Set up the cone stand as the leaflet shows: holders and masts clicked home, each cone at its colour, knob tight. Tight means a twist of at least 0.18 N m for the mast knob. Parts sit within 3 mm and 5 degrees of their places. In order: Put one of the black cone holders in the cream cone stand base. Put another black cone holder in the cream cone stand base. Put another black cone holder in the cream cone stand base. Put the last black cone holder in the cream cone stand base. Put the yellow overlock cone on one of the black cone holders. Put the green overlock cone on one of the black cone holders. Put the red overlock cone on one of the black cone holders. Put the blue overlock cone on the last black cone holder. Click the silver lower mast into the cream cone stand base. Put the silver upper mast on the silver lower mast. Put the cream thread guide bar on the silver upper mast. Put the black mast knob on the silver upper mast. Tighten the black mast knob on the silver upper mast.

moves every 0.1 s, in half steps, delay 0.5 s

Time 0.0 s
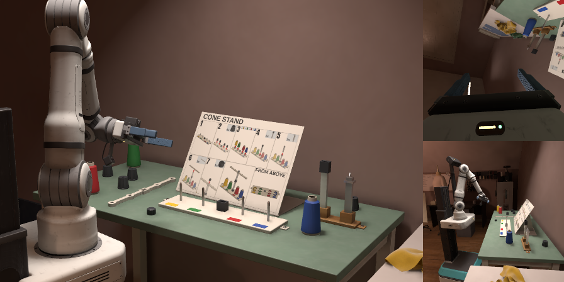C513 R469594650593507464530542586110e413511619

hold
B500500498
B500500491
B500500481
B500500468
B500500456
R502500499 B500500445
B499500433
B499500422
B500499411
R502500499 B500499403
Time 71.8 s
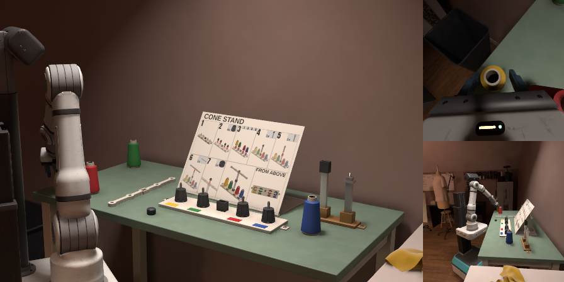C513 R368652759492580559599500513070e401554650

R500500500500500500460
R500500500500500500460
R500498500500500500490
R500498500500500500490
R500500500500500500490
R500500500
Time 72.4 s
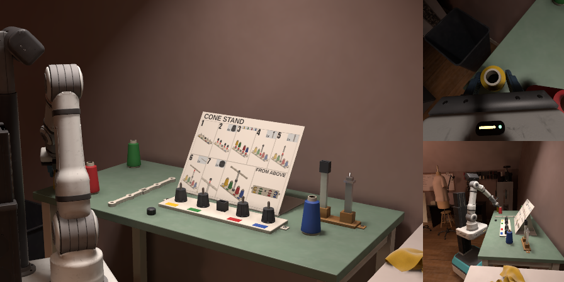C513 R368652759492580560599500513050e401554650

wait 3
R502482494
R506468485
R519462464500502500500
R531468442500504500500
R543472421500510500500
R553476409500512500500
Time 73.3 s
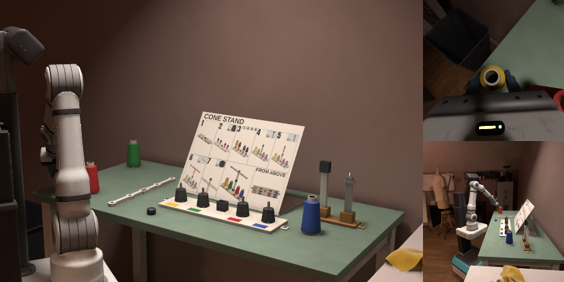C513 R368652759492580559599500513049e401554650

R560480407500514500500
R568482409500516500500
R577484414498516499500
R583482422498514499500
R593482435498516499500
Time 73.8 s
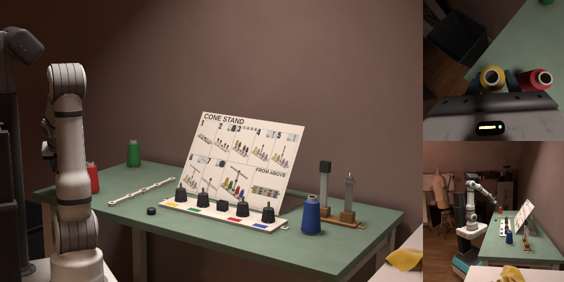C513 R374644748494580560600500509049e407552635

R602482450499516498500
R609482467501516498500
R614480480501516498500
R616480496500516500500
R617480506498516499500
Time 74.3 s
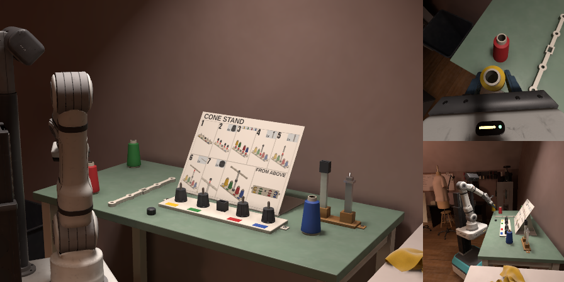C513 R391639724501580560600501497049e416555606

R619480513499516498500
R618480515499516498500
R618480515501516498500
R618480517501516498500
R618482517501516498500
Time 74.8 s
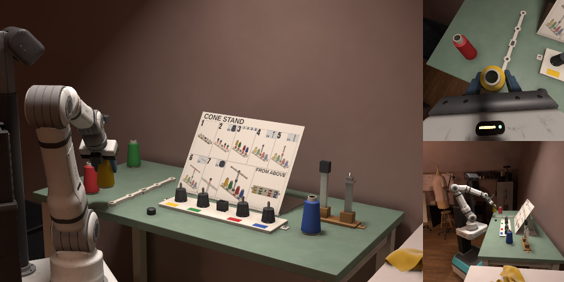C513 R419634715509580560599501483049e404560591

R616486516501514498500
R606492516501512498500
R592500514501508498500
R570514510500506500500
R548522507
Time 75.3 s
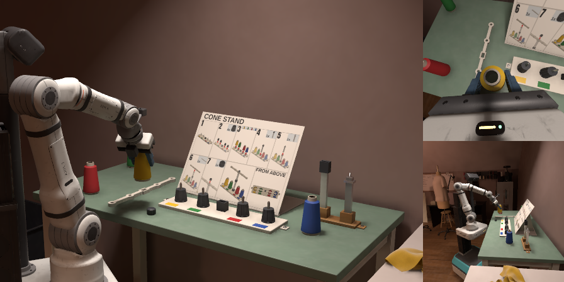C513 R450629718517580557595501470049e395556606

R524516505
hold
hold
hold
R502510501
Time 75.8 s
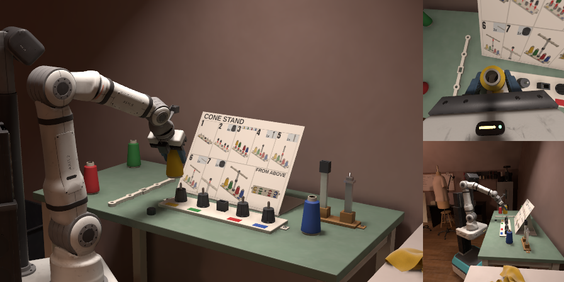C513 R475629721522580556593501462049e401552622

R504520499
R504532501500498500500
R500538500
R500542500
R500540500
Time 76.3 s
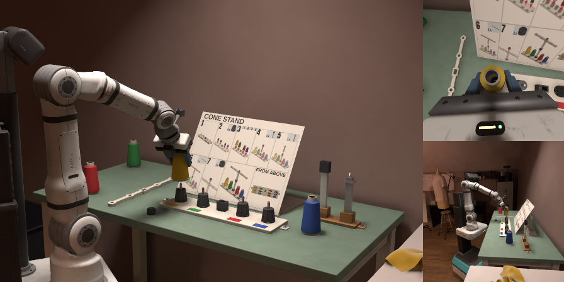C513 R478631721523580556592500462049e403552624

R500538500
R500532500
R501526498
R501520498
R498514499
